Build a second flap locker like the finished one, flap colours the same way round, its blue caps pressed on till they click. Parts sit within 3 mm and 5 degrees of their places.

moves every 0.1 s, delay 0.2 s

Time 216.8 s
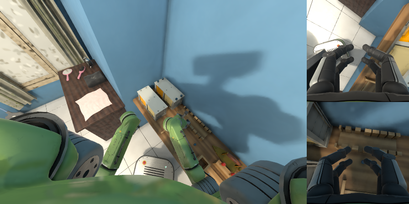C557 R553681324552574542567496426031t518476646i518523647m482523647r482477647e549636226 L462679315492597524544482588020t519518647i518482647m482482647r482518646e439624228

R506506495502504499500
hold
hold
hold
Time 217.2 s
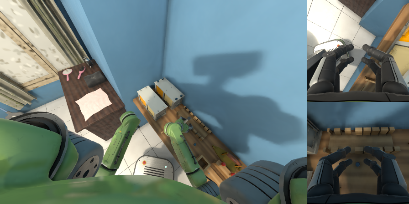C557 R558686320558571541558500418031t518476646i518523647m482523647r482477647e550637223 L462679315492597524544482588020t519518647i518482647m482482647r482518646e439624228

hold
hold
R500500501
hold
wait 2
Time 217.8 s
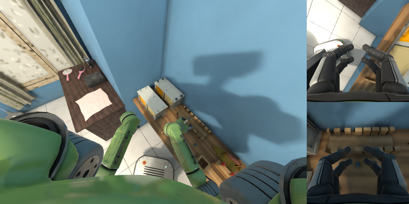C557 R558686321558571541558500418031t518476646i518523647m482523647r482477647e550637223 L462679315492597524544482588020t519518647i518482647m482482647r482518646e439624228

R499505499
R499510499
R500516499
R500520500
R499522500
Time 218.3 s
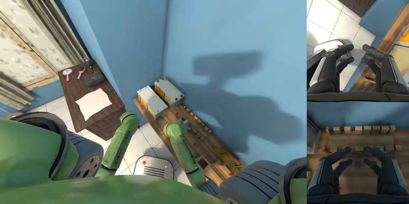C557 R558689320558571541558500418031t518476646i518523647m482523647r482477647e550638224 L462679315492597524544482588020t519518647i518482647m482482647r482518646e439624228

R499522499
R500518499
R500513499
R499506500
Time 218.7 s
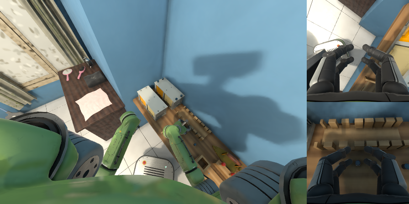C557 R558699320558571541558500418031t518476646i518523647m482523647r482477647e549639225 L462679315492597524544482588020t519518647i518482647m482482647r482518646e439624228

hold
R500500499
hold
Rt500503500i500496500m500496500r500503500
Rt500505500i500494500m500494500r500505500
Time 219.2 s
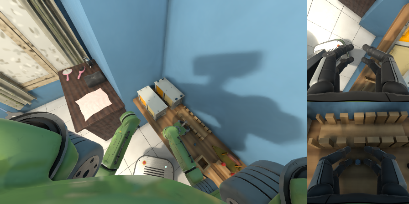C557 R558701320558571541558500418031t518476646i518523647m482523647r482477647e549640225 L462679315492597524544482588020t519518647i518482647m482482647r482518646e439624228

Rr500505500
Rt500505500i500494500m500494500r500506500
Rt500505500r500505500
Rt500501500i500497499m500497499r500503499
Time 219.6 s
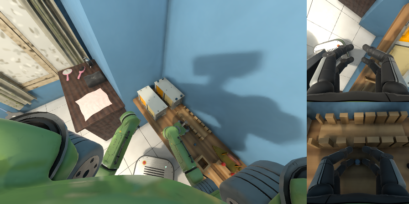C557 R558701320558571541558500418019t518482646i518517647m482517647r482482647e549640225 L462679315492597524544482588020t519518647i518482647m482482647r482518646e439624228

Rt500504498i500491496m500491496r500508496
Rt500501500i500500499m500498499r500502499
Ri500501501m500499500r500502500
Rt500500501
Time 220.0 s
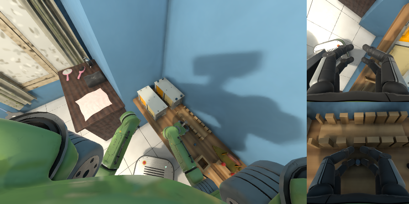C557 R558701320558571541558500418010t518485646i518511645m482515646r482485646e549640225 L462679315492597524544482588020t519518647i518482647m482482647r482518646e439624228

Ri500502501r500503500
hold
R500498500m500497499r500503500
R500491500
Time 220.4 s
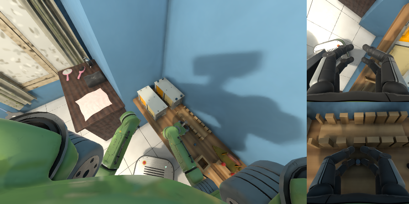C557 R558701320558571541558500418012t518486646i518514647m482516647r482484647e549640225 L462679315492597524544482588020t519518647i518482647m482482647r482518646e439624228

R500481500r500504499
R497469503500499500500
R492462508500497500500m500496499
R483464518500493500500
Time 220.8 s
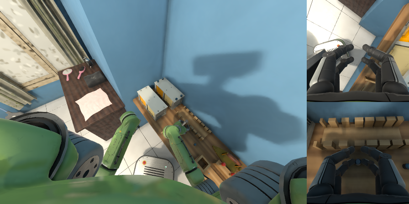C557 R557693321557571541558500419013t518486646i518514647m482516647r482485647e549638224 L462679315492597524544482588020t519518647i518482647m482482647r482518646e439624228

R475469527500490500500
R471471531500489500500m500495499r500504498
R470472532500489500500
R470473532500488500500
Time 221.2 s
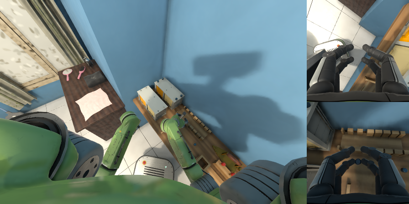C557 R549680330552571547567500426013t518486646i518514647m482516647r482485647e548637229 L462679315492597524544482588020t519518647i518482647m482482647r482518646e439624228

R470473531500488500500r500505498
R470473531500488500500m500495498
R470475532500488500500
R469477533501487501500
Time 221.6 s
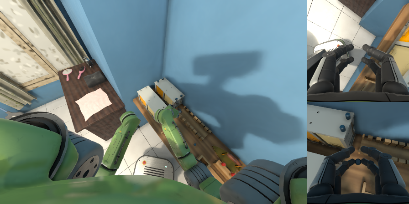C557 R534668346543571556580499440013t518486646i518514647m482515647r482485647e542635242 L462679315492597524544482588020t519518647i518482647m482482647r482518646e439624228

R468481534501487501500m500494498
R467485535500486500500
R466488535500486500500
R466493536500486501500r500506498
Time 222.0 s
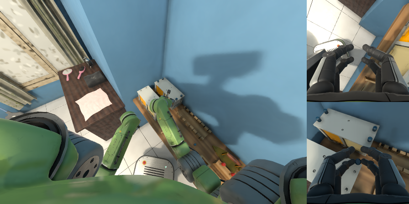C557 R520659361531571563590499456013t518486646i518514647m482515647r482485647e535632255 L462679315492597524544482588020t519518647i518482647m482482647r482518646e439624228

R466497536500486501500
R466500536501486501500
R466503536501485501500m500494497
R466507536500485501500m500493497
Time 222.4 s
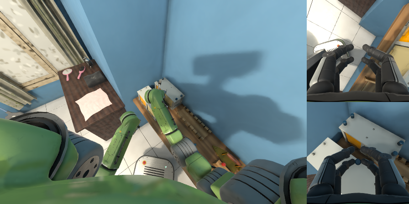C557 R505657378518571568597499475013t518486646i518514647m482515647r482485647e528627268 L462679314492597524544482588020t519518647i518482647m482482647r482518646e439624228

R466508535500486501500
R467509535501486501500r500507498
R468508534501486501500
R475507527501489501500
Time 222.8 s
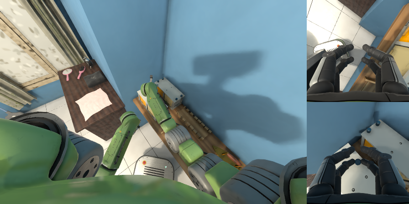C557 R490661394503571570600499496013t518486646i518514647m482515646r482485647e522620281 L462679314492597524544482588020t519518647i518482647m482482647r482518646e439624228

R482504519500492501500
R492503509500495501500m500493498
hold
hold
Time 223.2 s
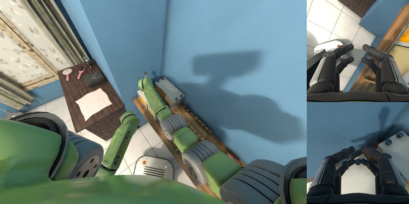C557 R481663404494571570600499509013t518486646i518514647m482515646r482485647e519614290 L462679314492597524544482588020t519518647i518482647m482482647r482518646e439624227

R501499498r500508497
hold
hold
hold
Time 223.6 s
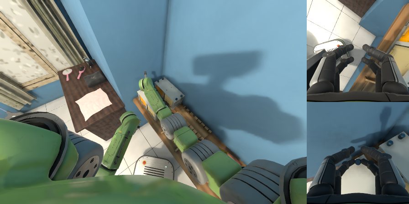C557 R481663404494571570600500509013t518486646i518514647m482515647r482485647e519614290 L462679314492597524544482588020t519518647i518482647m482482647r482518646e439624227

Rm500492498
hold
R501502499
R501506500m500492497
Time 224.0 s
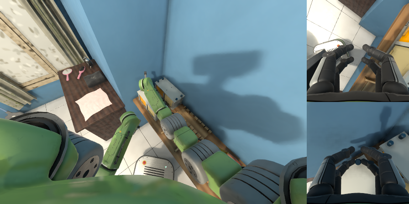C557 R481663404494571570600500509013t518486646i518514647m482515647r482485647e519614290 L462679314492597524544482588020t519518647i518482647m482482647r482518646e439624227

R501508500r500508497
R500508499
R500505499m500492497
Rr500509497
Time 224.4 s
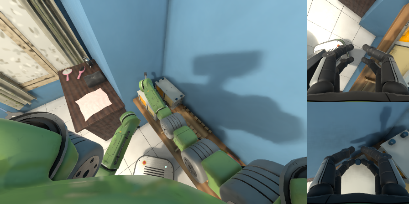C557 R481666404494571570600500509013t518486646i518514647m482515647r482485647e518614291 L462679314492597524544482588020t519518647i518482647m482482647r482518646e439624227

hold
hold
hold
Rm500491496
R502498498
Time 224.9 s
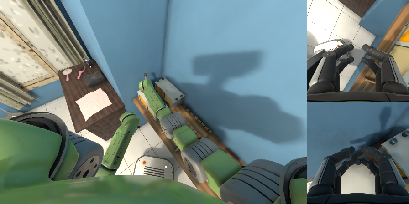C557 R481667404494571570600500509013t518486646i518514647m482515647r482485647e518614291 L462679314492597524544482588020t519518647i518482647m482482647r482518646e439624227

hold
hold
Rt500498500i500501500m500493497r500508497
Rt500493500i500507500m500499497r500502498
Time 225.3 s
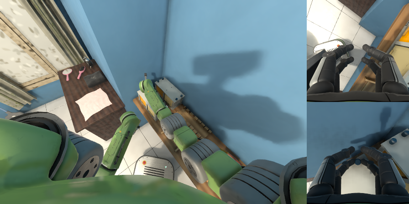C557 R481667404494571570600500509013t518486646i518514647m482514646r482485647e519614290 L462679314492597524544482588020t519518647i518482647m482482647r482518646e439624227

Rt500491500i500509500m500503498r500498498
Rm500505498r500496498
Rm500505499r500496499
Rm500506501r500495501
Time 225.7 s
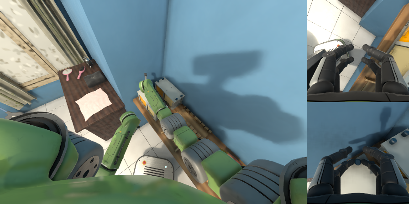C557 R481667404494571570600500509027t518478646i518521647m482516645r482484645e519614290 L462679314492597524544482588020t519518647i518482647m482482647r482518646e439624227

Rm500505502r500495502
Rm500503502
hold
R501493498
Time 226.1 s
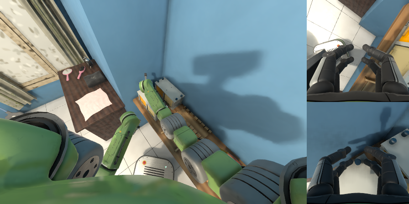C557 R481667404494571570600500509031t518477646i518523647m482523646r482478646e519614290 L462679314492597524544482588020t519518647i518482647m482482647r482518646e439624227

R502484496500501500500r500499500
R509484483500505500500
R519492464500510500500
R525497453500513500500
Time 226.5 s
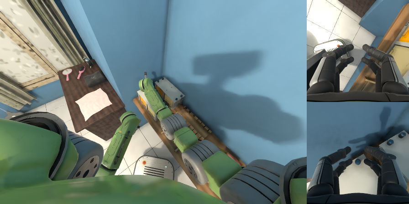C557 R483662401496571570600500506031t518477646i518524647m482523646r482477647e520616287 L462679314492597524544482588020t519518647i518482647m482482647r482518646e439624227

R527498451500513500500
R526499452500514500500
R526501452500514499500
R525501453500514499500
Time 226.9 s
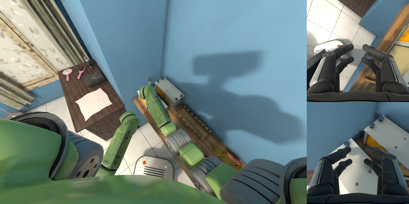C557 R493661381509571570599501487031t518477646i518524647m482523646r482476647e525627270 L462679314492597524544482588020t519518647i518482647m482482647r482518646e439624228

R526500453500514499500
R527500453500514499500
R528502452499515500500
R529504453499515500500
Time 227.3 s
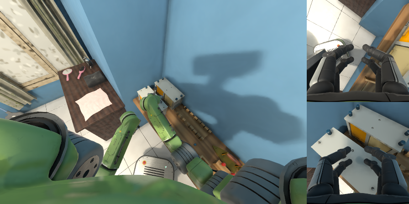C557 R504661361522570567595500468031t518477646i518524647m482523646r482476647e532632255 L462679314492597524544482588020t519518647i518482647m482482647r482518646e439624228

R530505455500514499500
R532507457500514499500
R534510459499514499500
R535512460499514499500
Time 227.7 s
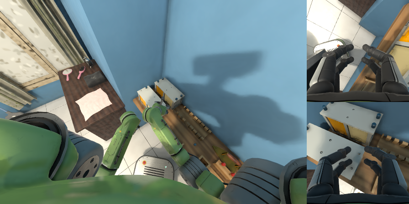C557 R517664341535571561586501450031t518477646i518524647m482523646r482476647e540634242 L462679315492597524544482588020t519518647i518482647m482482647r482518646e439624228

R536513462500514499500
R537515464500514499500
R539517465500513499500
R539519467500513500500
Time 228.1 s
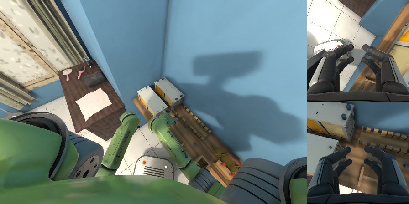C557 R532669325547571553575500434031t518477646i518524647m482523646r482476647e549634230 L462679315492597524544482588020t519518647i518482647m482482647r482518646e439624228

R539519468500513500500
R539519469499513499500
R538519469499513499500
R538519469500512499500
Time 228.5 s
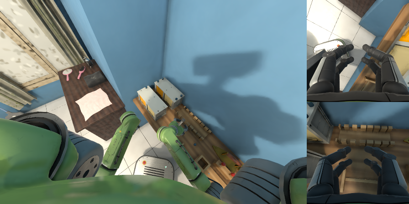C557 R549677310556571543561500421031t518477646i518524647m482523646r482476647e556633219 L462679315492597524544482588020t519518647i518482647m482482647r482518646e439624228

R539519469500512500500
R539519469500512500500
R538519469500513499500
R532516474500511499500
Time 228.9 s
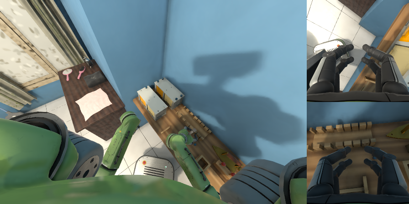C557 R564684298562571534548500412031t518477646i518524647m482523646r482476647e558632210 L462679315492597524544482588020t519518647i518482647m482482647r482518646e439624228

R524512480500508500500
R514507488
hold
R501500500500501499500
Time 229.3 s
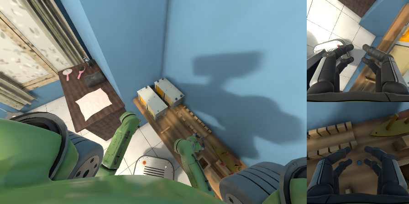C557 R576691288566571525535500406031t518477646i518524647m482523646r482476647e555630200 L462679315492597524544482588020t519518647i518482647m482482647r482518646e438624228

R500499501
R500499501500500500500
hold
R500500500
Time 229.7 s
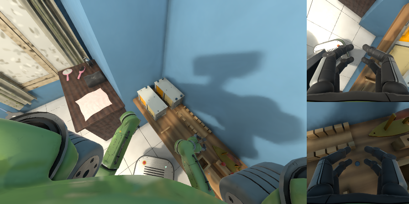C557 R577691287566571524534500406031t518477646i518524647m482523646r482476647e555630199 L462679315492597524544482588020t519518647i518482647m482482647r482518646e438624228

R499507500
R499517500
R499522500
R499523501
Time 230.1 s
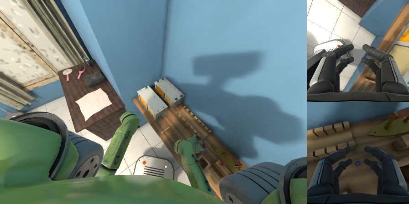C557 R577694287566571524534500406031t518477646i518524647m482523646r482476647e555631200 L462679315492597524544482588020t519518647i518482647m482482647r482518646e439624228

R500516501
R500506500
hold
hold
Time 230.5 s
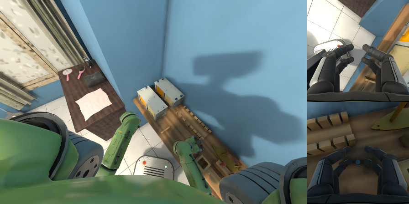C557 R577701288567571524534500406031t518477646i518524647m482523646r482476647e554633202 L462679315492597524544482588020t519518647i518482647m482482647r482518646e438624228

hold
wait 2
R499501501
hold
hold
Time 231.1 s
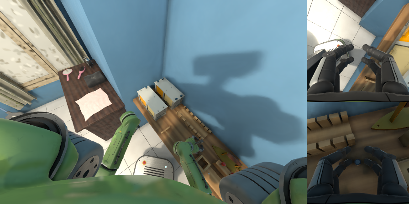C557 R577701288566571524534500406031t518477646i518524647m482523646r482476647e554633202 L462679315492597524544482588020t519518647i518482647m482482647r482518646e439624228

Rt500501500i500499500r500501500
Rt500505500i500495500m500494500r500505500
Rm500491500
Rt500505500i500495500m500496500r500505500
Rt500505500i500495500m500496500r500505500
Rt500501500i500498500m500499500r500502500
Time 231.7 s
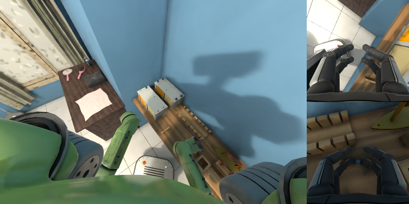C557 R576701288566571524534500406024t518480646i518520647m482519646r482480647e554633202 L462679315492597524544482588020t519518647i518482647m482482647r482518646e439624228

Rt500504499i500493498m500492498r500507498
Rt500502500i500498500m500498500r500503500
Rt500504499i500494498m500495498r500506498
Rt500508497i500489496m500488495r500513495
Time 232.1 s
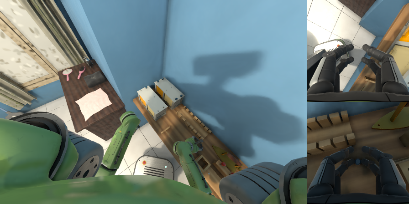C557 R576701288566571524534500406013t518485646i518514646m482515646r482484646e554633202 L462679315492597524544482588020t519518647i518482647m482482647r482518646e439624228

Rt500499501i500501501m500499501r500501500
Rm500500501r500501500
Rm500499501
Rr500502500
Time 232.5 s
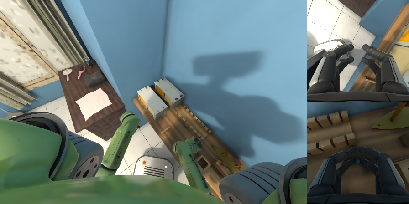C557 R576701288566571524534500406005t518489646i518510645m482516647r482484647e554633202 L462679315492597524544482588020t519518647i518482647m482482647r482518646e439624228

hold
Rm500497499r500503500
hold
hold
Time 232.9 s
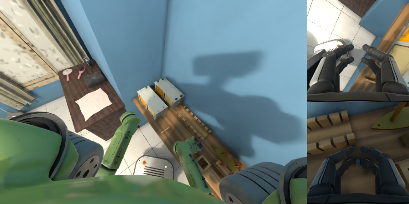C557 R576701288566571524534500406012t518486647i518514647m482516647r482484647e554633202 L462679315492597524544482588020t519518647i518482647m482482647r482518646e439624228

R500491500m500497499r500504499 L500488500e501504502
R498482502500499500500 L500476500e501506504
R489475511500495500500r500504498 L500471500e502506506
R479471521500491500500m500496499r500504498 L500473500e503505508
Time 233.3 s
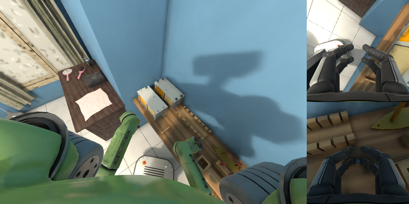C557 R576698288566571525535500406012t518486647i518514647m482515647r482484648e555632201 L462675315492597525544481588020t519518647i518482647m482482647r482518646e439625229

R473470525500490500500m500496498r500504498 L500483500e502504506
R472470526500489500500
R472470527500488500500
R473471527500489500500m500495499r500505499
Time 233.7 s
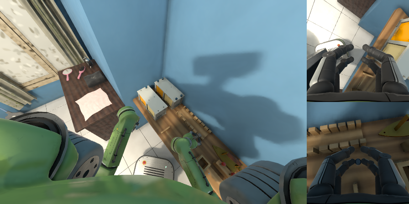C557 R567686297562571533546500411012t518486647i518514647m482515647r482485647e558632207 L462666315492597525544481588020t519518647i518482647m482482647r482518646e439627231

R473471526500489500500
R472470526500489500500
R472470526500488500500m500495498r500505498
R474472525500489500500
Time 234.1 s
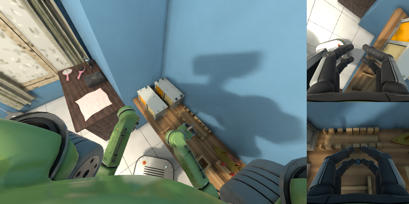C557 R555673309556571543561500421012t518486647i518514647m482515647r482485647e556632215 L462666315492597524544482588020t519518647i518482647m482482647r482518646e440627231

R479477521500491500500
R485483515500493500500m500494498r500506498
R492490508
hold
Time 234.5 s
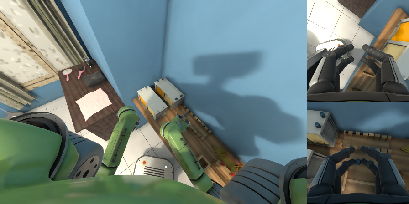C557 R546663318550571550571499430012t518486647i518514647m482515647r482485647e553632222 L462666314492597524544482588020t519518647i518482647m482482647r482518646e440627231

hold
hold
hold
L500500500
